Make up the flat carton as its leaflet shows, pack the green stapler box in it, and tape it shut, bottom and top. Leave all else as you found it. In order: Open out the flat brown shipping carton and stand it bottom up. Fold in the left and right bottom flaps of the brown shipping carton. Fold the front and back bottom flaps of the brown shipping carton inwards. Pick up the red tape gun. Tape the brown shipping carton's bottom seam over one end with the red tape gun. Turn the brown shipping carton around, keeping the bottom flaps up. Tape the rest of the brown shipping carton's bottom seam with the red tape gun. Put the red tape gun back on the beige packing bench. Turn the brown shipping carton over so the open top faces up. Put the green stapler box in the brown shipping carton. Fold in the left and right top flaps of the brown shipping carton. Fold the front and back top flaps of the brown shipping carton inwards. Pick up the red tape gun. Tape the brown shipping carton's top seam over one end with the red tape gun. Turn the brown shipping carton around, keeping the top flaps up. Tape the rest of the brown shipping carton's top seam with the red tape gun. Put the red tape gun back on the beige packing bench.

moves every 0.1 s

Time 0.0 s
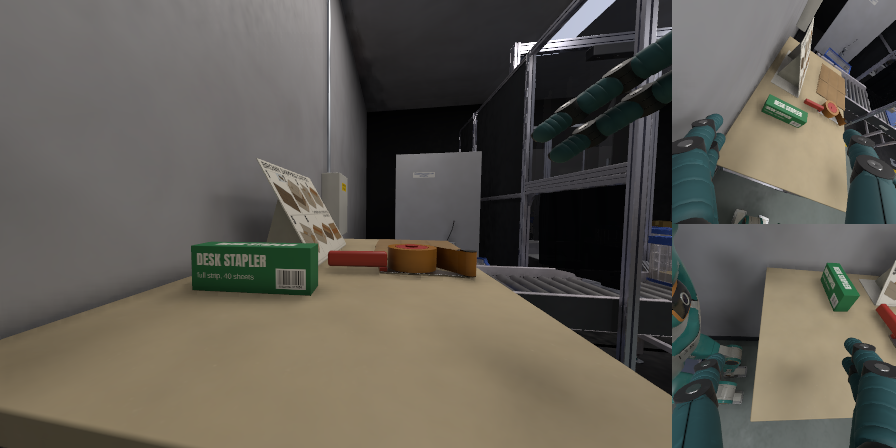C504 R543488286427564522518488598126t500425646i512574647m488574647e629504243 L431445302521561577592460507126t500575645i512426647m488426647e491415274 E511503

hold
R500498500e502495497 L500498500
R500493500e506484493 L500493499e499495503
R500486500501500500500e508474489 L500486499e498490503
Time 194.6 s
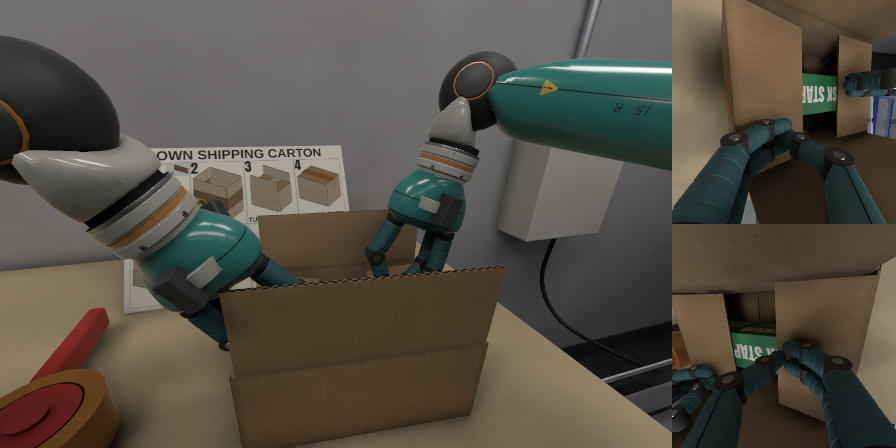C521 R515546320470595496594530516015t500482649i512515650m488515649e589502275 L486548301547585526587451504000t500502643i512500645m488502644e389501261 E500520

R489495515503500481500t500417478i500585481m500585482
R490504512502501482500t500454479i500568471m500570471
R487503509502501486500t500482487i500534476m500545466
R484495505502500491500i500510491m500514487
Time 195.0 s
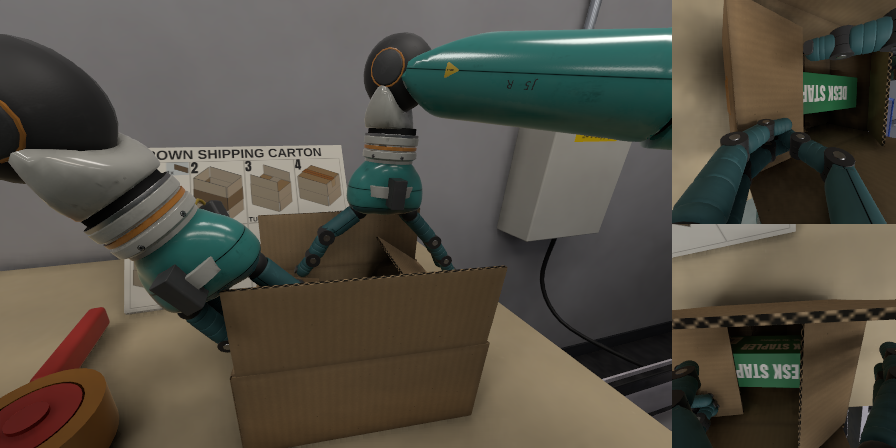C521 R510545325495600499599506516126t500404631i512603628m488605627e573494282 L486548301546585525587451504000t500502643i512500645m488503644e388501261 E500520

R485496501502500494500i500499500m500499500
R487500499m500495505
R488502499t500498497i500501499
R490505499t500499499
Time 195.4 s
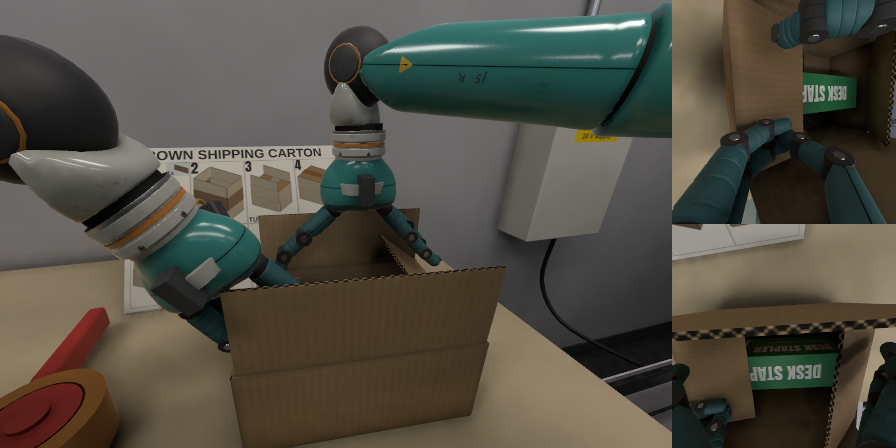C521 R504545325500600500599500516126t500399626i512599630m488602630e566492283 L486548301547585526587451504000t500502643i512500645m488503644e389501261 E500520

R491506498i500503498
R495507498
R499507498
R500509498
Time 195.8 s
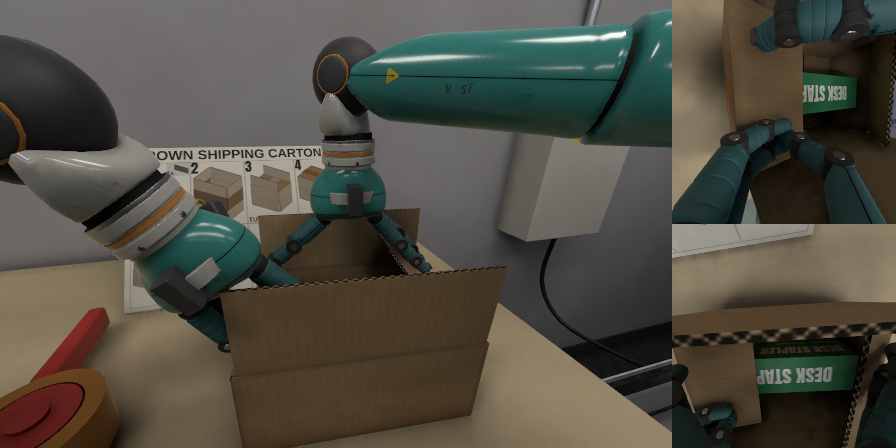C521 R502547324500600501599500516126t500398626i512602628m488602630e565493283 L486548301547585526587451504000t500502643i512500645m488503644e389501261 E500520

R500511498
R500512499m500504495
R500511499
R500512499m500503495
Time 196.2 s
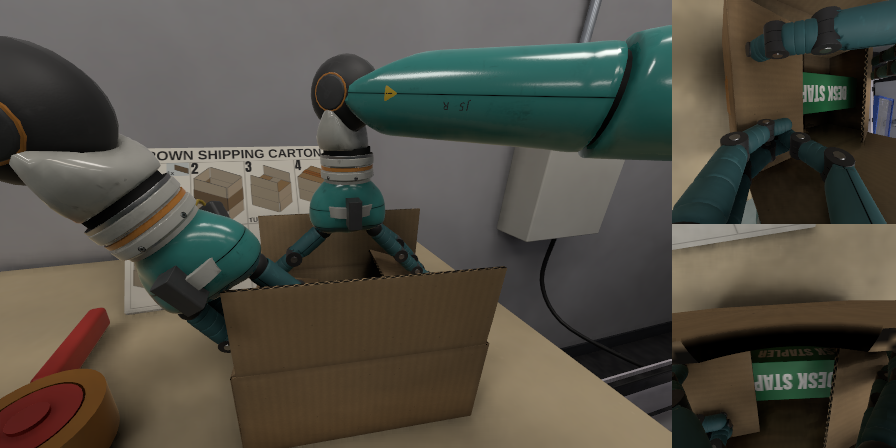C520 R502551323501600501599499516126t500398626i512603628m488604628e564495283 L486548301547585526587451504000t500502643i512500645m488503644e389501261 E500520

R501512500m500502495
R502509500499500501500i500498502m500502495
Rm500503493
R502508500m500505491
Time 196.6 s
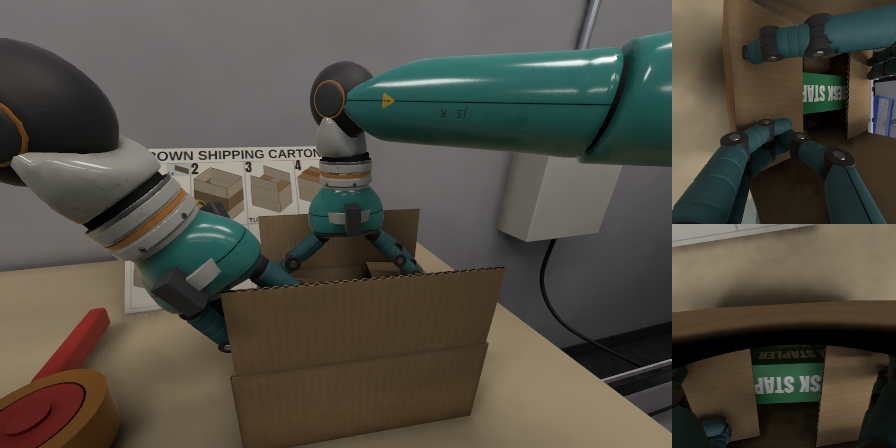C520 R502552324501600501599499516126t500398625i512604627m488605627e564496283 L486549301547585526587451504000t500502643i512500645m488503644e389501261 E500520

Ri500497502m500506490
Rt500505505i500492506m500494502 L498499501t500483489i500513492m500511493
R500507500i500492505m500491506 L492482502t500497496i500500498m500497499
R498507499m500490507 L487463502500499501500t500521502i500478502m500478503
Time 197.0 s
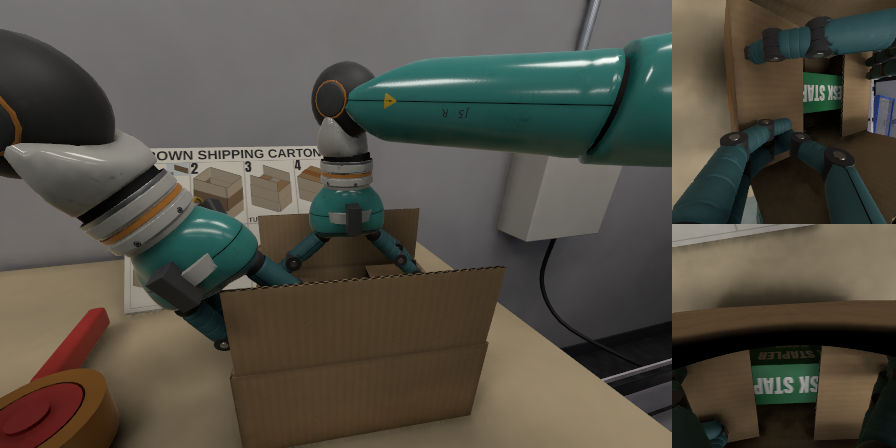C520 R502552324500600501599500516126t500397625i512602629m488604628e564496283 L484546301546585525587451504000t500502643i512499645m488500644e387499261 E500520

R497507499i500494504 L488453500500497504500t500536503i500466502m500465503
R497507499i500494503 L493453495500495508500
Rt500505504i500495503m500494503 L498455489501492514500t500525502i500475501m500475501
Rt500504503i500496503m500496503 L504462482501490518500t500512500i500485500m500485499
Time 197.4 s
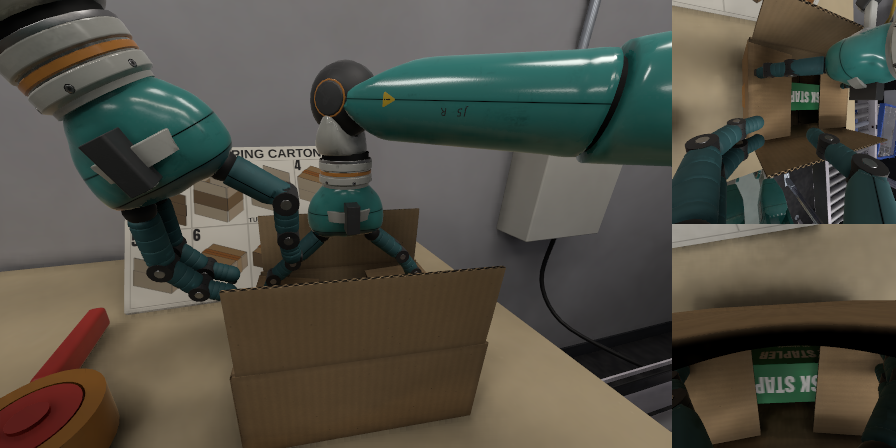C520 R501552324500600501599500516126t500399627i512597632m488598631e564496283 L481526299534589529592462510051t500536646i512468647m488468647e389486267 E500520

Rt500513509i500490507m500490507 L514478474500489519500
Rt500521513i500483510m500484510 L524492470501489519500e566474539
Rt500521513m500482511 L533498471501489519500e579464536
Rt500521512i500483509 L539501476501490517500e582456526
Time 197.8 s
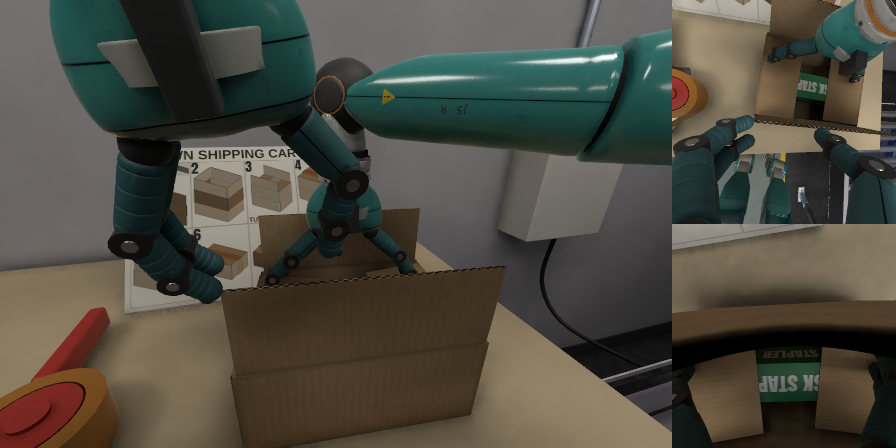C520 R500551323499600501599501516126t500403630i512592635m488593635e564495283 L489520287504594533596487525066t500542646i512459647m488459647e415473282 E500520

Rt500518511m500486507 L539506487501494510500e567462513
Rt500516509i500490505m500489505 L534513497e544483506
Rt500512508i500494503m500493503 L519528501e522508503
Rt500509506i500498501m500497502 L506536502
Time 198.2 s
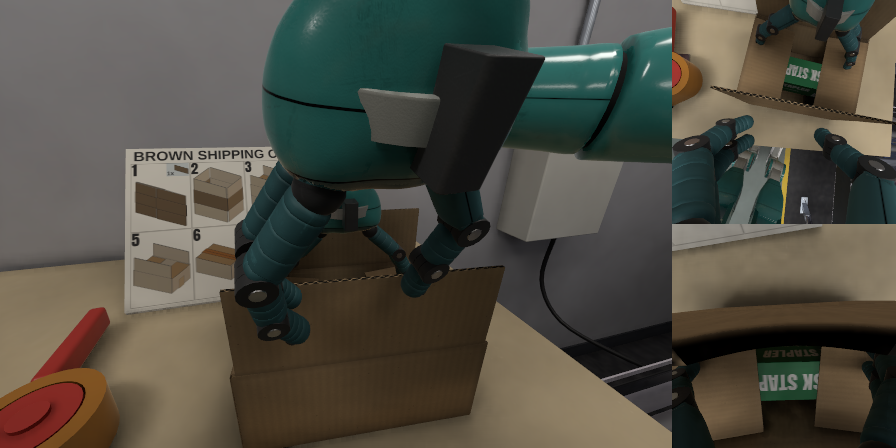C520 R500551324499600501599501516126t500406632i512589637m488590636e564495283 L503526283493594534595496530066t500542646i512459647m488459646e436465286 E500520

Rt500506505i500499501m500499501 L500524501
Rt500504503i500501499m500501500 L500508501
Rt500503502i500501499
Rt500502501i500502499m500501499
Rm500501499
